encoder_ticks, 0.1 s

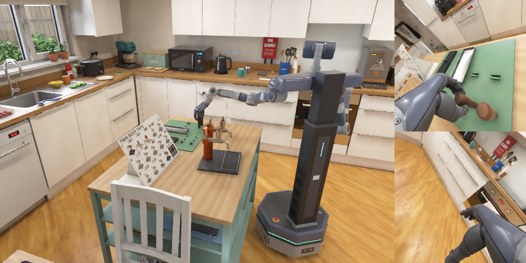R joints 95 24 -44 122 46 -105 -24, 330 -405 112, 0 0 -100, 100 0 0, 96, tips 15 -12 123, 21 106 124, 4 106 125, -13 107 122, -28 104 102. L joints 14 69 66 56 -85 -69 45, 454 647 90, 0 0 -100, 27 -96 0, 22, tips 15 -27 125, 24 -64 126, 6 -64 125, -10 -40 62, -21 -39 55. Torso joints 546. Base. Camera -1458 1060 877, 89 -18 -42, -21 -98 0
3131,2320,1553,3442,2570,852,1775,96,15,-12,123,21,106,124,4,106,125,-13,107,122,-28,104,102,2206,2834,2800,2691,1084,1260,2562,22,15,-27,125,24,-64,126,6,-64,125,-10,-40,62,-21,-39,55,546,0,0,2048

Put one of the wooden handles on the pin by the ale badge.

3131,2321,1553,3442,2570,851,1776,96,15,-12,123,21,106,124,4,106,125,-13,107,122,-28,104,102,2221,2806,2735,2691,1141,1229,2567,7,16,-46,120,23,-54,123,6,-55,122,-10,-40,60,-20,-40,55,545,0,0,2048
